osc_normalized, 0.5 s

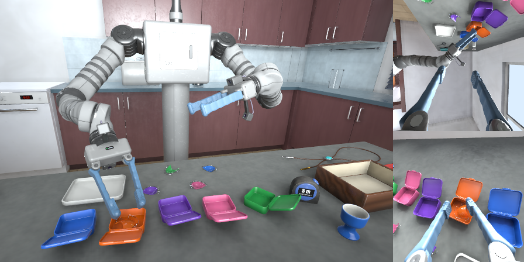R 715 -233 52, 70 31 -64, 40 -92 0, 40. L 587 -35 240, 20 -93 -30, 97 16 17, 70. Camera 1125 -194 366, -91 26 -33, 26 96 3

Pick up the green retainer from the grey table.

[-0.184, 0.120, 0.209, -0.003, -0.006, 0.414, -0.10, 0.000, 0.000, 0.000, 0.000, 0.000, 0.000, -0.13]
